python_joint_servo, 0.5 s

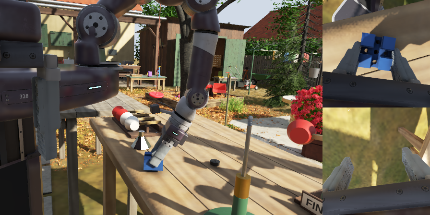R joints 13 4 19 129 0 28 10, 317 -247 262, 0 0 -100, 39 92 0, 94. L joints 31 42 45 98 -4 25 0, 200 282 42, -44 -24 -86, -47 88 0, 58. Torso joints 844. Base. Camera 536 -349 349, -45 87 -21, 89 46 5
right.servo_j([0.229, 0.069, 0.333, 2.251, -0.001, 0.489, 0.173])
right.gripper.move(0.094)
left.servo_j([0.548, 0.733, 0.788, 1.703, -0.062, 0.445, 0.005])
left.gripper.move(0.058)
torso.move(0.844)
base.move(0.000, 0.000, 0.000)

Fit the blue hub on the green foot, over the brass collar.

right.servo_j([0.228, 0.068, 0.333, 2.252, -0.001, 0.488, 0.174])
left.servo_j([0.170, 0.550, 0.712, 1.814, -0.177, 0.603, -0.050])
left.gripper.move(0.047)
